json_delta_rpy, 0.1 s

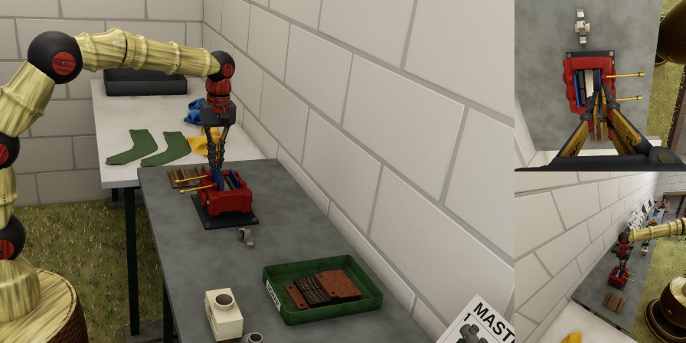R 528 -318 161, 1 0 -100, -63 78 -1, 4. Base. Camera -655 -839 757, 86 29 -43, 35 -93 7

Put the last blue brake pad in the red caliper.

{"arm": {"position": {"x": 0.3, "y": -1.3, "z": -2.4}, "grip": 0.00}}
